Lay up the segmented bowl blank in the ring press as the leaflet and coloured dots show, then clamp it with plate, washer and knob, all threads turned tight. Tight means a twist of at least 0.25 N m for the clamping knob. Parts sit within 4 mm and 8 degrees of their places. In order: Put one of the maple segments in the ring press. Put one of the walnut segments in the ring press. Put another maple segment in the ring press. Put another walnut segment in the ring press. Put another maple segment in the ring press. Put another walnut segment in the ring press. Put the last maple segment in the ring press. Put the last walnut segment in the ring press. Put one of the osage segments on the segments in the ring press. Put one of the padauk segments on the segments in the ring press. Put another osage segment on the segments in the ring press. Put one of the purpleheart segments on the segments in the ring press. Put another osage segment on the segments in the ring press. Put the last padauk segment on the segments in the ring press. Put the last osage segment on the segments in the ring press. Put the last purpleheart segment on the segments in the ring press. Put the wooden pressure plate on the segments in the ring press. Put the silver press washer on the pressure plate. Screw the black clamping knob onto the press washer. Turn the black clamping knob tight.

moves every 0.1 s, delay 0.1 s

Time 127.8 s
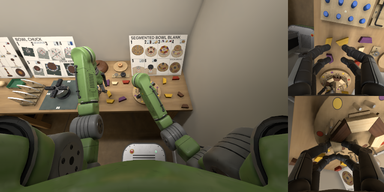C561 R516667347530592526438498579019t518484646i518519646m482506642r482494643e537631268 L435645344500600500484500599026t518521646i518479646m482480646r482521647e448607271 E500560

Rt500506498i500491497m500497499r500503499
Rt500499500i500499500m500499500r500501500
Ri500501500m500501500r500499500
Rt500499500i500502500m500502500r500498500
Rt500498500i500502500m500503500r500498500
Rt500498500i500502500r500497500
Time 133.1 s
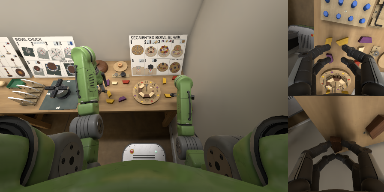C561 R576671326537593492532495595019t518484647i518519647m482504643r482493643e551633256 L435645344500600500484500599026t518521646i518479646m482480646r482521647e448607271 E500560

hold
hold
R499489500
R496477502500498500500
R485471508500491500500
R473472514499482500500
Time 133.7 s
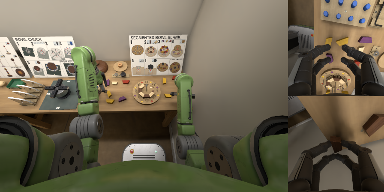C561 R573664327537593494526495596019t518484647i518519647m482504643r482493643e551629258 L435645344500600500484500599026t518521646i518479646m482480646r482521647e447607271 E500560

R465479518499472500500
R462486521500466500500
R463491520500463500500
R465493519500462500500
R467494518500462500500
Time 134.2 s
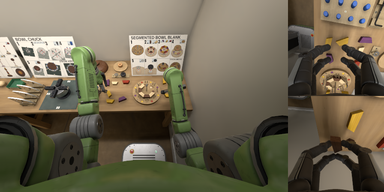C561 R554656339535592516467497594019t518484647i518519647m482504643r482493643e548628259 L435645344500600500484500599026t518521646i518479646m482480646r482521647e448607271 E500560

R468494518500462500500
R468494518500462500500
R467494519501462501500
R465495520501462501500
R465496521501463500500
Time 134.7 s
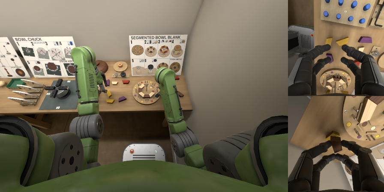C561 R537654348519592534417497556019t518484647i518519647m482504643r482493643e546630262 L435645344500600500484500599026t518521646i518479646m482480646r482521647e448607271 E500560

R465502520500468500500
R469509518500474500500
R480516511500484501500
R491518505501493501500
R498513500
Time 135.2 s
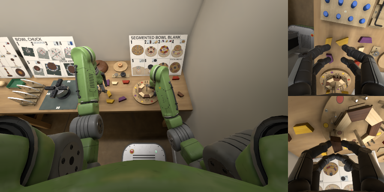C561 R522658357503592539401498514019t518484647i518519647m482504643r482493643e544631266 L435645344500600500484500599026t518521646i518479646m482480646r482521647e448607271 E500560

Re502483493
R501500499
hold
hold
R501503499
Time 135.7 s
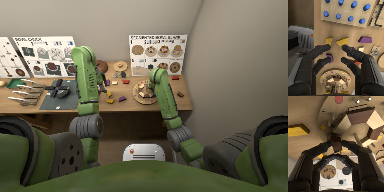C561 R521661358502592539401497513019t518484647i518519647m482504643r482493643e544632266 L435645344500600500484500599026t518521646i518479646m482480646r482521647e448607271 E500560

R501506499500500501500
R499506499
R498504499
R497504499
R498505498
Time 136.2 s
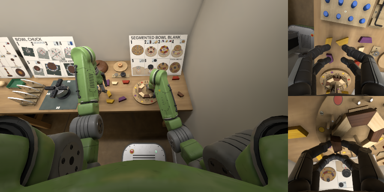C561 R520664358502592539401496513019t518484647i518519647m482504643r482493643e544633265 L435645344500600500484500599026t518521646i518479646m482480646r482521647e448607271 E500560

R499506498
R500506498
R501504499
R501502499
hold
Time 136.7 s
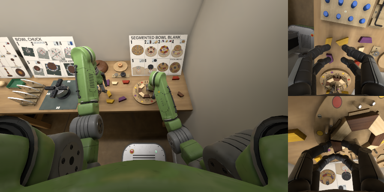C561 R520666357502592539401496513019t518484647i518519647m482504643r482493643e544634264 L435645344500600500484500599026t518521646i518479646m482480646r482521647e448607271 E500560

hold
hold
Rt500507497i500488496m500495498r500505498 L502502508500499498500t500505500i500495500m500494500r500505500
Rt500499500i500499500m500499500r500501500 L504506519500499496500
Ri500501500m500501500r500499500 L507510531501498491500
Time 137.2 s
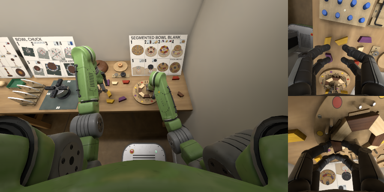C561 R520666358502592539401496513021t518483647i518520647m482505644r482492644e544634264 L436647349505600500483501599034t518525646i518475646m482475646r482525647e447607276 E500560

Rt500499500i500501500m500502500r500498500 L508513540502497487500e489502534
Rt500498500i500502500m500502500r500498500e500499501 L509516546502497483500e485503540
R500499499t500497500i500502500m500503500r500497500 L510518548503496481500
R500497499t500495499i500503499m500510501r500493501 L508520543503496483500
R501493499t500495500i500502499m500511502r500492502 L507522535503497487500
